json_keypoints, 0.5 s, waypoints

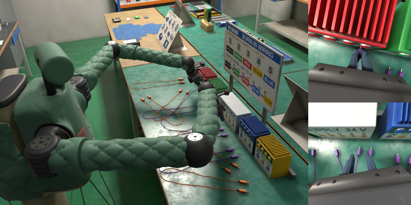R 808 233 104, 38 19 -91, 46 -89 0, 31. L 766 661 50, 41 10 -91, 22 -97 0, 13. Camera 517 -1076 1024, -3 85 -52, 100 -1 -7
{"right": {"points": [763.3, 210.1, 212.7, 796.8, 256.0, 104.0, 820.0, 210.9, 103.9]}, "left": {"points": [716.4, 648.9, 158.9, 769.6, 644.5, 50.2, 762.3, 676.5, 50.3]}}

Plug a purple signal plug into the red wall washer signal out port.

{"right": {"points": [764.2, 210.4, 212.3, 797.7, 256.2, 103.6, 820.9, 211.1, 103.5]}, "left": {"points": [729.1, 651.3, 158.4, 780.8, 653.7, 49.6, 776.2, 673.4, 49.7]}}
